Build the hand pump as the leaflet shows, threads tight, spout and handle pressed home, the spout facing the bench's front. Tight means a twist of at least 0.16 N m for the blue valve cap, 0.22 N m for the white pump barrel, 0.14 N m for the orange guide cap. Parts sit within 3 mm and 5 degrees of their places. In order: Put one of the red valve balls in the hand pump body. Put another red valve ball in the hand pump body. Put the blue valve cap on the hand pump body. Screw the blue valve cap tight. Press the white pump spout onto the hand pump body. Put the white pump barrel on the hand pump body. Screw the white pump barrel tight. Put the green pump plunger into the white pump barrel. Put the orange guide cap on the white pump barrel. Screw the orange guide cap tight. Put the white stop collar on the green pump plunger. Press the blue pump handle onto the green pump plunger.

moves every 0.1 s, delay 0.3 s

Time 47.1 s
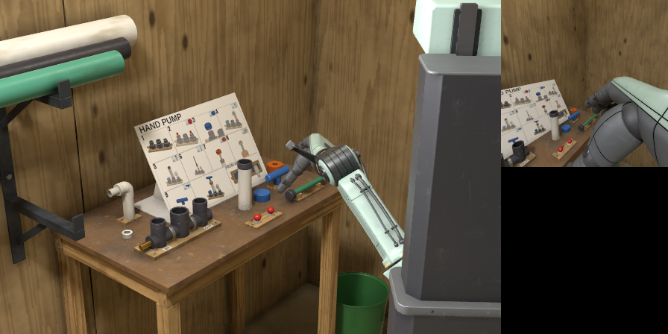C524 R524683669450569552540465585115t519487648i527625649m505626650r484626645e592705560

hold
B503500499
B510500496
B519500492
B528500488
B536500485
B544499482
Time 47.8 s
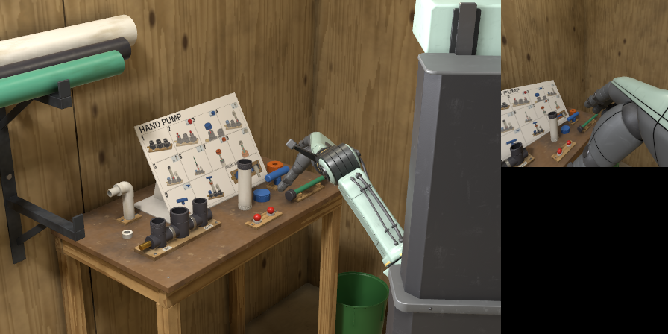C524 R525683672450569553540464584115t519487648i527625649m505626650r484626645e592705561

B549499480
B554499479
R501500501 B557499478
B559499477
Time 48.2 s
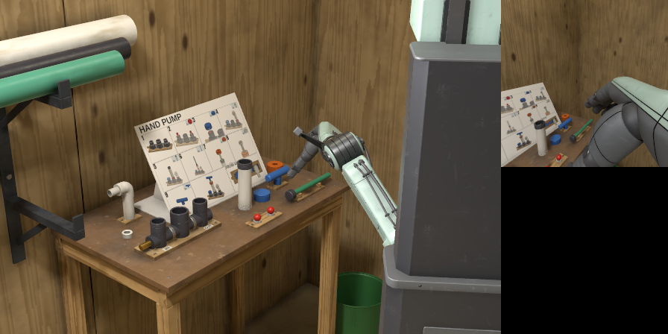C524 R533683693453569555544464582115t519487648i527625649m505626650r484626645e594705577

B558499477
B557499477
B554499478
B549499480
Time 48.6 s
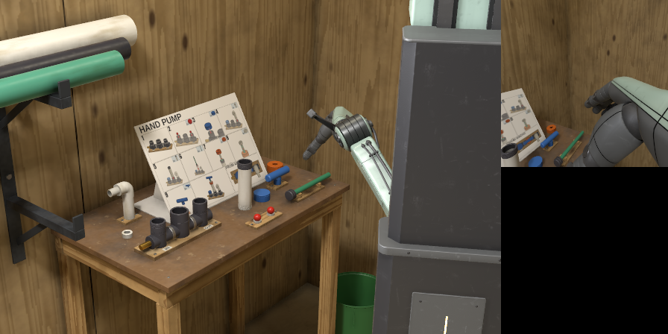C524 R546683722457569558550465579115t519487648i527625649m505626650r484626645e599705602

B543499483
R499499498 B537499486
B529499489
B519500493
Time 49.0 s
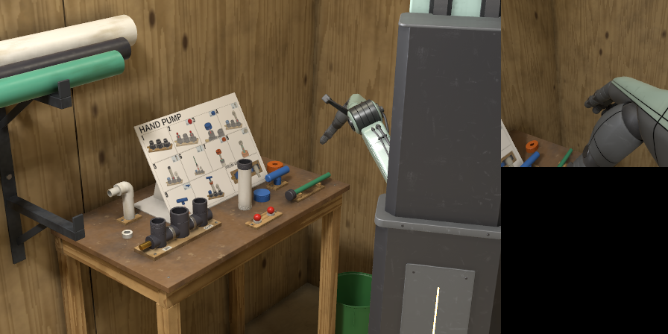C524 R560683748461569561555465576115t519487648i527625649m505626650r484626645e605705625

B510500498
B503500501
B503500506
B506500514
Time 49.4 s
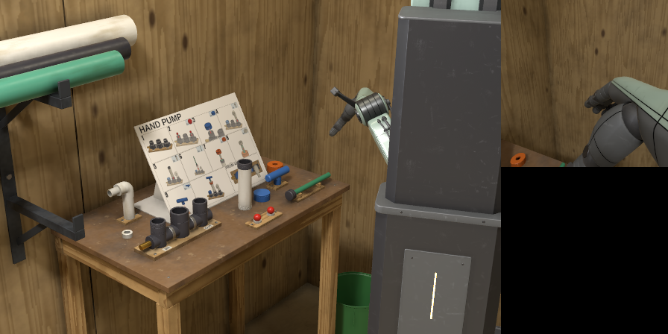C524 R567684760462569562557465574115t519487648i527625649m505626650r484626645e609705637

B510500523
B513500530
R499501501 B516500536
B518500542
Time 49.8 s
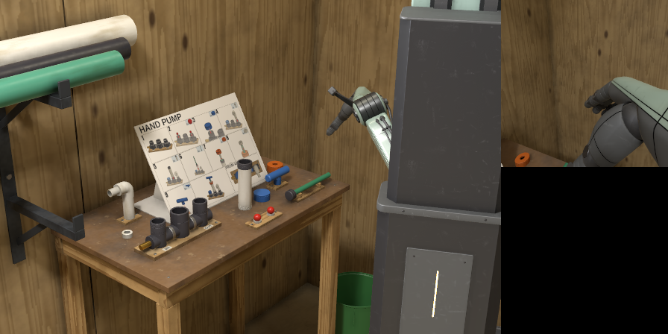C524 R563683760461569561555465576115t519487648i527625649m505626650r484626645e609705640

B521501549
B523501554
B525501557
B527501560
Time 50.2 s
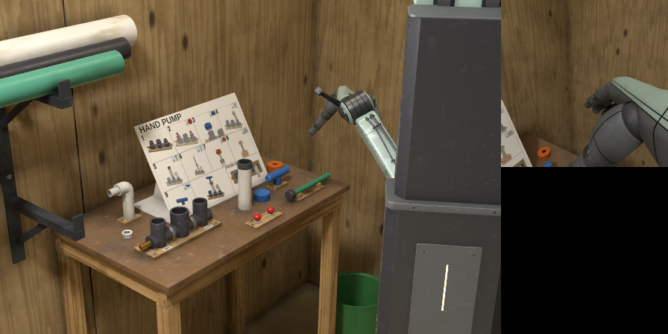C524 R549683762454569556546465582115t519487648i527625649m505626650r484626645e608705647

R499500500 B528501564
B528502566
B529502567
B529502566
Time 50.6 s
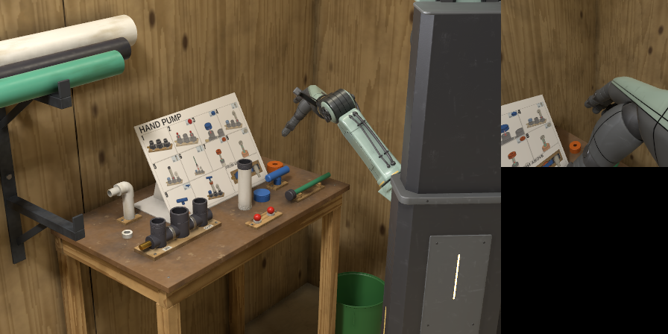C524 R526683762445569547530465588115t519487648i527625649m505626650r484626645e606705658

B529502565
B528502563
B527502561
B526502557
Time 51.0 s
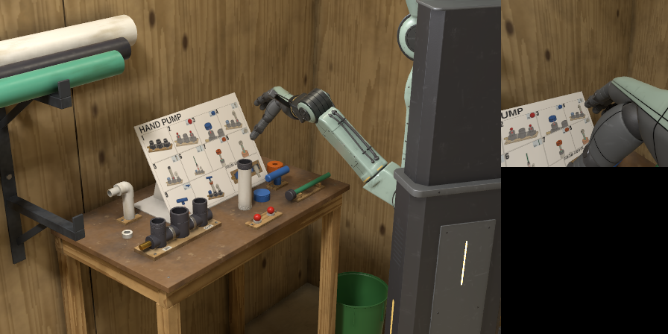C524 R501683756436569534511465593115t519487648i527625649m505626650r484626645e600705671

B524501552
B521501547
B519501543
R501499499 B517501538
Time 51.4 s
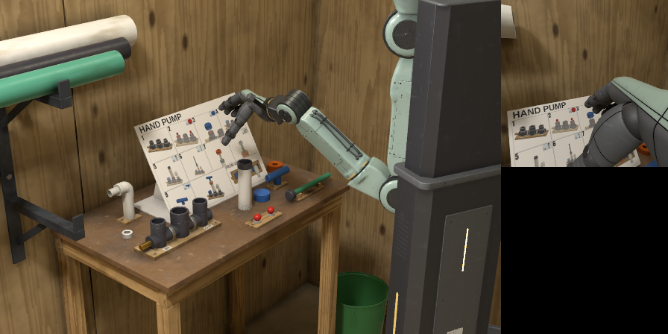C524 R480683746431569522494465593115t519487648i527625649m505626650r484626645e593705682

B513501530
B510501523
R501499500 B507501516
R502499501 B504501509
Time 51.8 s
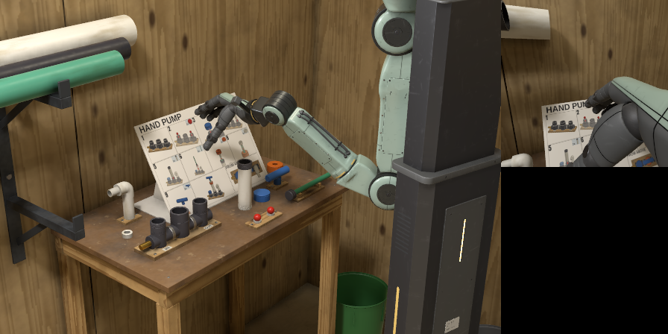C524 R466683737429569513482465592115t519487648i527625649m505626650r484626645e586705689

R501500501
hold
hold
hold
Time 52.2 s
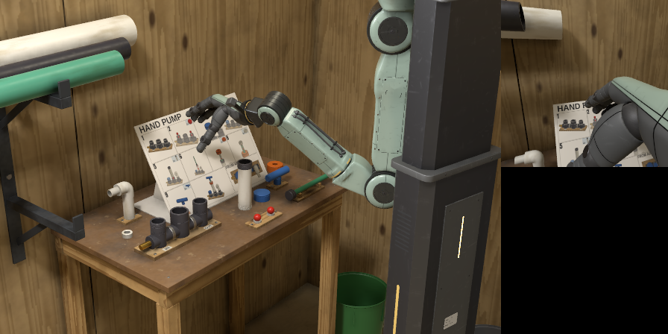C524 R463683734428569510478465591115t519487648i527625649m505626650r484626645e584705691

hold
Rm500499500 B500500500
Ri498500500m500486501r500492501
Ri495500500m501449485r500462497
Ri493500499m502432456r502428468
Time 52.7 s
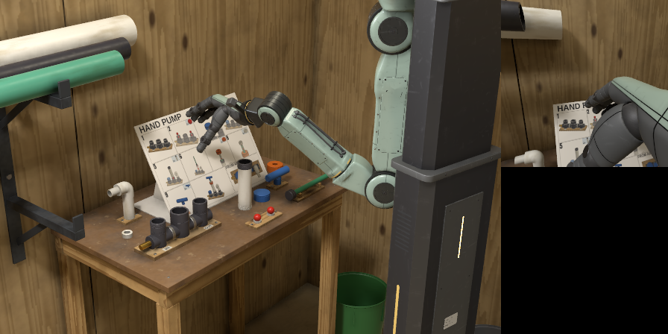C524 R463683734428569510478465591115t519487648i527625649m505626650r484626645e584705691

Rm502448447r502436444
Rm502478461r504466441
Rm501495483r502493465
Rm500498492
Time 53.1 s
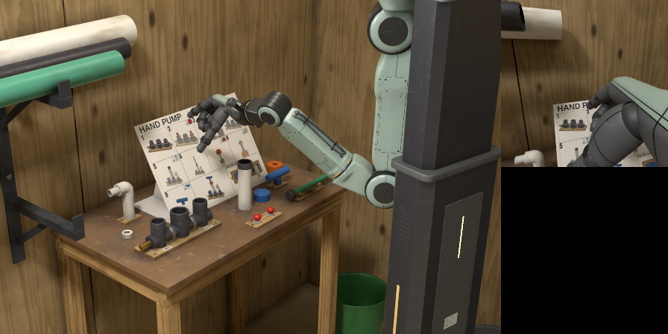C524 R463683734428569510478465591087t519487648i521625649m506563621r483566629e584705691

Rm500500494
Rr500500499
R500497500e500497500
R500490500e500490500
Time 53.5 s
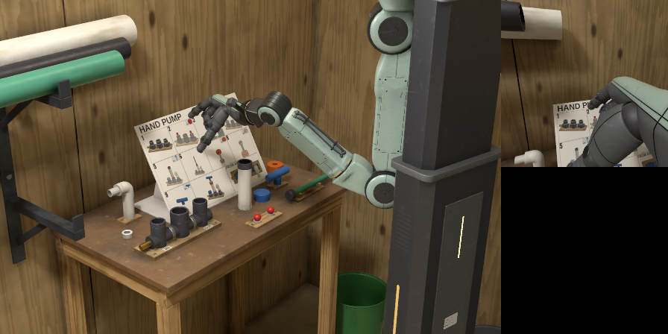C524 R463683734428569510478465591082t520487647i520625648m508552592r487549581e584705691

R500482500e499483500
R500476500e498480500
R500475500e497479501
R500478500e499480500
